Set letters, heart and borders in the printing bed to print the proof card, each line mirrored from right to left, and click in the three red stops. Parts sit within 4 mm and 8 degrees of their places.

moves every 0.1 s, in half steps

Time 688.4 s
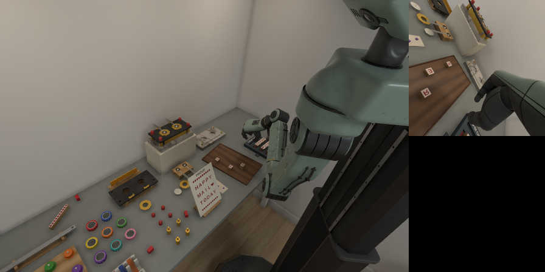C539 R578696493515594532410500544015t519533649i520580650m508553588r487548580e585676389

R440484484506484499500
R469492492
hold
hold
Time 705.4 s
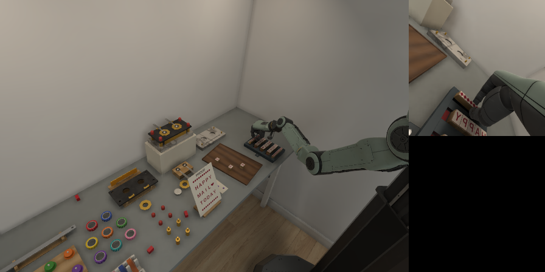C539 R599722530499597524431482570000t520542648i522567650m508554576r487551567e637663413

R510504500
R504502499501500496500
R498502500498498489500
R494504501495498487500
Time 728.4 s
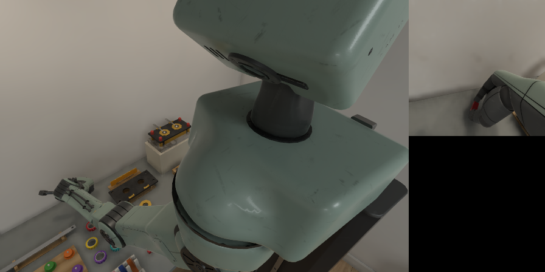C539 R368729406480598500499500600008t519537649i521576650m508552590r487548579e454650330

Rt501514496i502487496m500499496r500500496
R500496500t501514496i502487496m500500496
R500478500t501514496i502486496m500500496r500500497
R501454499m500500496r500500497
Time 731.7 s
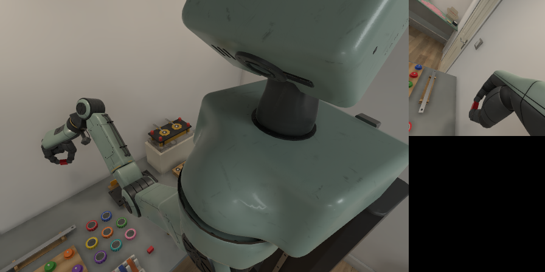C539 R379656398486599507404488474008t519538649i521576650m508554576r486552567e465644350

B472501480
R506498505 B466501475
B460501473
B455501469
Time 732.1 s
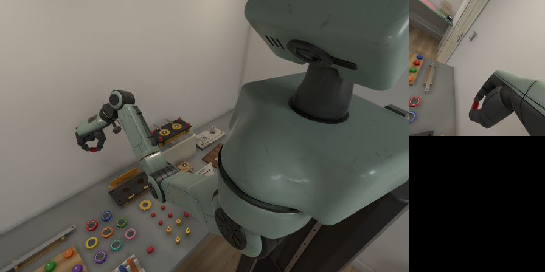C539 R401656418486599508402487482008t519538649i521576650m508554576r486552567e481644363

B451502465
B446502462
B443502462
B440502459
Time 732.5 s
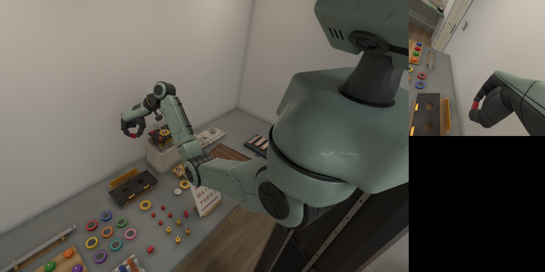C539 R438656445487599509401487494008t519538649i521576650m508554576r486552567e509644379

B438503457
B436503456
B437503457
B438503458
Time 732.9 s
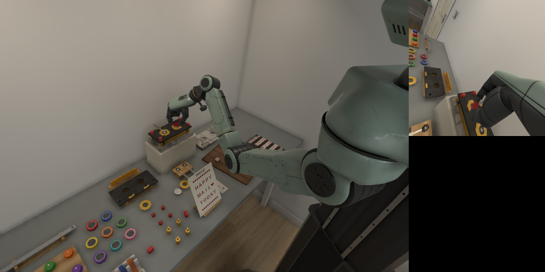C539 R478656467488599511401487506008t519538649i521576650m508554576r486552567e545644395

B438503458
R499500497 B440502460
B443502461
B447502462
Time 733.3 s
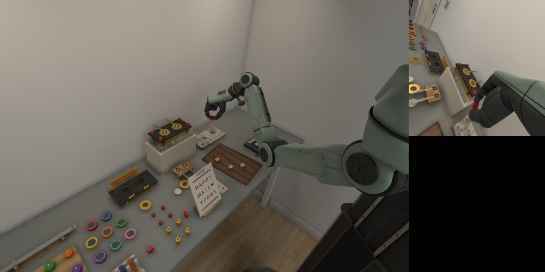C539 R528656487489599512403487520008t519538649i521576650m508554576r486552567e580644405

B450502465
B455502470
B461501474
B467501478
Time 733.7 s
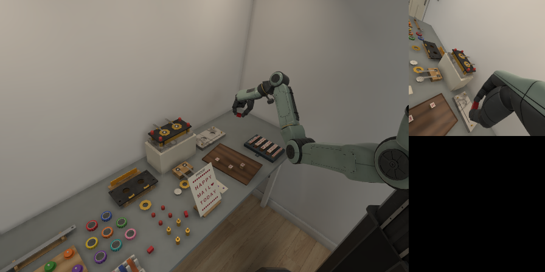C539 R559656495490599513405487528008t519538649i521576650m508554576r486552567e608644410

R495500497 B472501481
B479501486
R494500499 B486501491
B493501495
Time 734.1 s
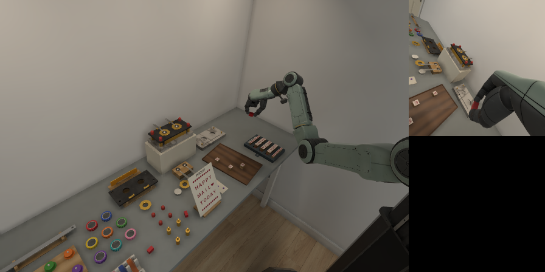C539 R577656498491599514406487532008t519538649i521576650m508554576r486552567e621644411

R494500499
hold
hold
hold
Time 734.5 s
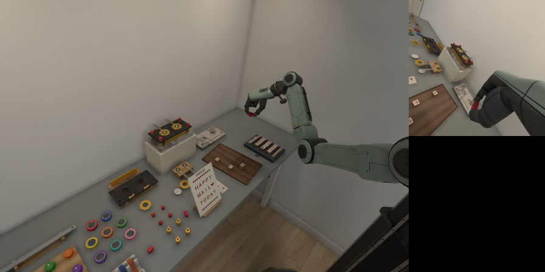C539 R576656498491599514406487532008t519538649i521576650m508554576r486552567e622644411

hold
hold
hold
R500502500 B500500500
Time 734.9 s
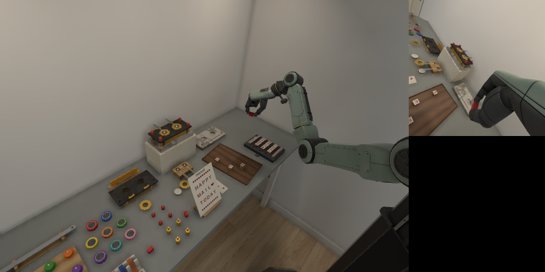C539 R577656498491599514406487532008t519538649i521576650m508554576r486552567e622644411

R514518500496504501500
R530538501491508503500
R546562502489512504500
R558582504487516506500
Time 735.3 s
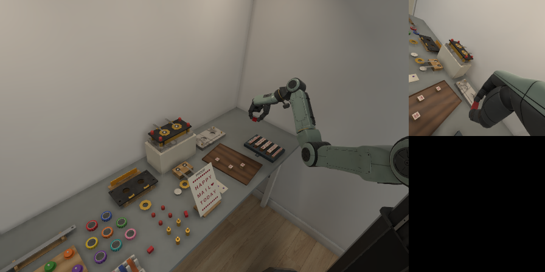C539 R584667498490599508409487540008t519538649i521576650m508554576r486552567e625647409

R564592503485520506500
R569596501485522506500
R571596500487522506500
R571598498487522508500
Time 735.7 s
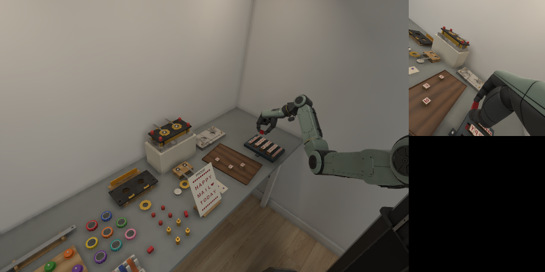C539 R599688498485599498418488555008t519538649i521576650m508554576r486552567e633653404

R569598497488522508500
R567598497489522506500
R560596496491520505500
R549590496493516503500t503513496
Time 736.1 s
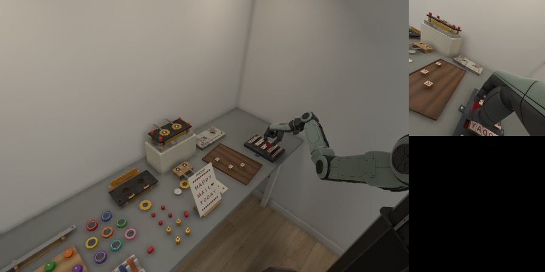C539 R613709497479597492428490569008t519538649i521576650m508554576r486552567e640656399

R527572496498510502500
R509552497
R500528500
hold
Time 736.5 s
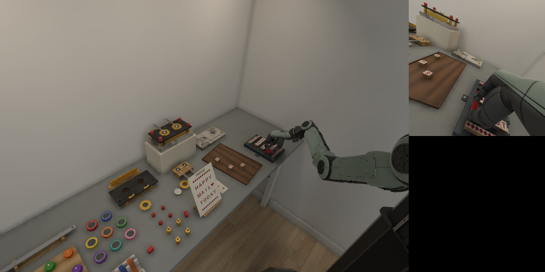C539 R615719497478597492430489571008t520538648i521576650m508554576r486552567e642657399

hold
R500498498
hold
hold
hold
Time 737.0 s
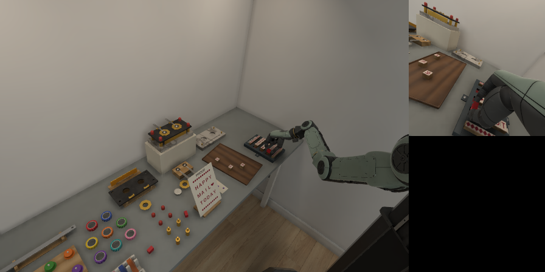C539 R615719497478597493430489571008t520538648i521576650m508554576r486552567e642657399

R495500503500496498500
R493502507501494496500
R495512505
R498524502
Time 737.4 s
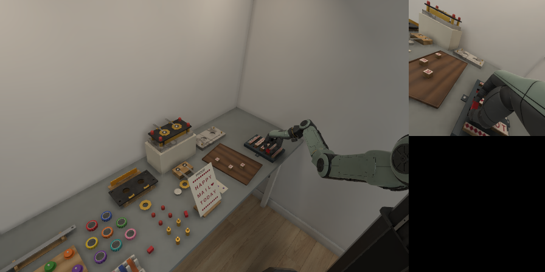C539 R614720498480598492428491569008t520538648i521576650m508554576r486552567e641655401

R502520500
R504510503
R504506503
R502506500
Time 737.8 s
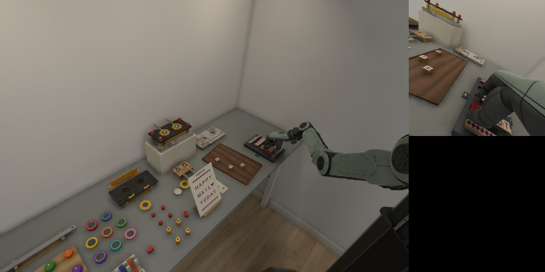C539 R615723498480598492428491569008t520538648i521576650m508554576r486552567e641654402

Rt500513496
R501500496
R500502498497498495500
R498504500491498490500
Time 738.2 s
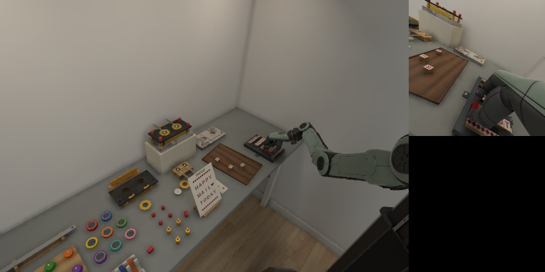C539 R615724498480598492428491569008t519538648i521576650m508554576r486552567e641654402

R496504501489500490500
R496506501491500490500
R498504500495500493500
hold
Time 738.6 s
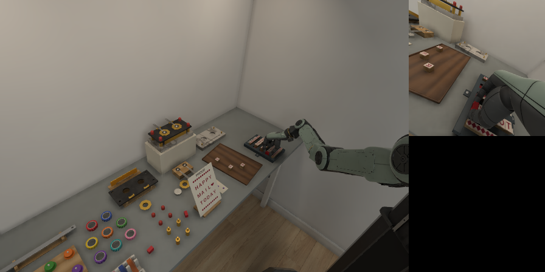C539 R614725498487598485427501569008t519538648i521576650m508554576r486552567e640650406

R500498498
hold
hold
Rt502509498i502489497
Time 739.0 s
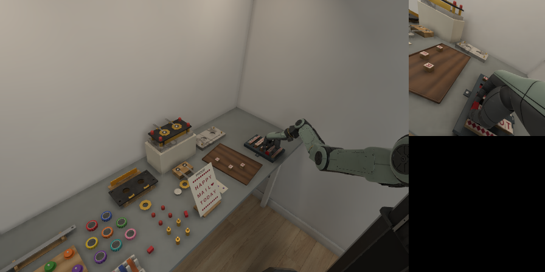C539 R614725498488598486427501569008t519538648i521576650m508554576r486552567e639650406

R500502500t501503499i501496499
Rt500499500i500501500
hold
Ri500501500
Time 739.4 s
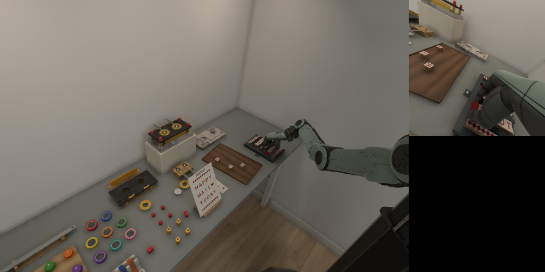C539 R614725498488598485427501569010t520537648i521578650m508554576r486552567e639650406

Rt500499500
Rt500497500i500502500
Ri499502500
hold
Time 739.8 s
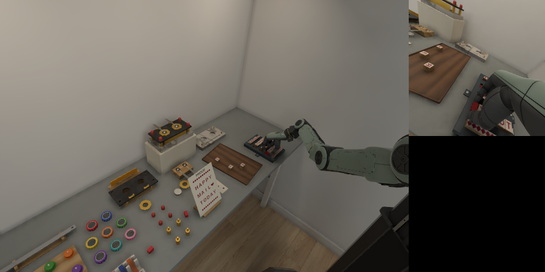C539 R614725498488598486427501569013t519535648i520580650m508554576r486552567e639650406

Ri499500500
Ri500499500
R500492498
R500468498
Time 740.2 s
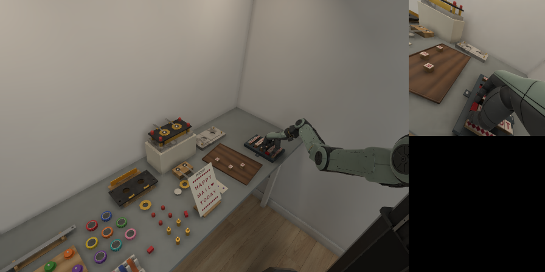C539 R614725498488598486427501568014t519534648i520580650m508554576r486552567e639650406

R494442497500498502500t500499500m500500502r500499503
R477416492500492502500t500499500i500501500m500498508r500499506
R452406482498486502500t500499500m500499505r500499506
R426416467498478502500t500499500m500499508r501499506
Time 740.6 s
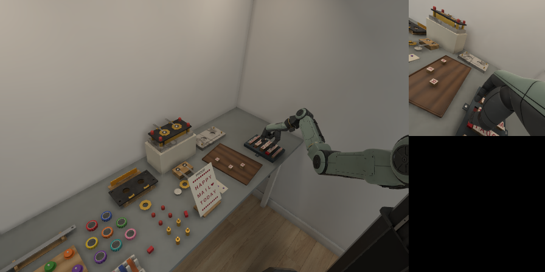C539 R607706495488598485422500563014t519533648i520581650m508553582r486551574e637653403

R404438456498472500500m500500506r501498505
R391462449498468500500m500500506r500498505
R385478446498468502500
R384490444498468502500m499500502
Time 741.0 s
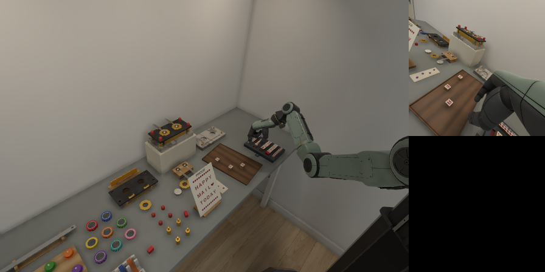C539 R584698484492598482410501543015t519533648i520581650m508552589r486549579e628655402

R384494442500468502500
R386496442500468502500m500500501
R386498440500468500500
R386500441502470500500
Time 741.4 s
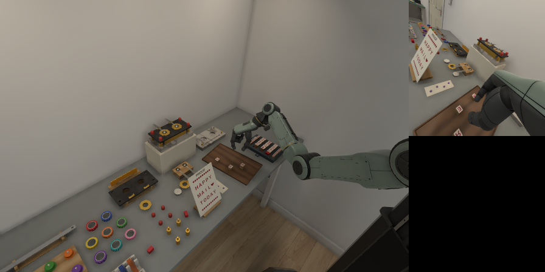C539 R558697472497598481402501520015t519533648i520581650m508552590r486549579e616655400

R387500439504472503500
R389498439504472503500
R389498437504472503500
R391498437506472503500
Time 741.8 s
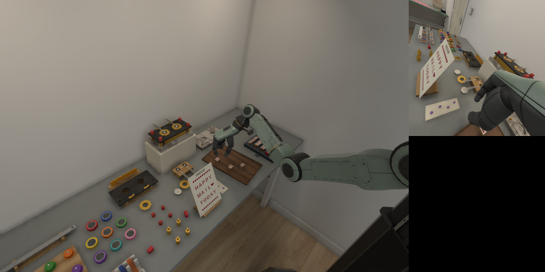C539 R534697458500599484400499498015t519533648i520581650m508552590r486549579e603654397

R391498435506472503500
R392496431506474503500
R394496430508474503500
R396496428509474506500
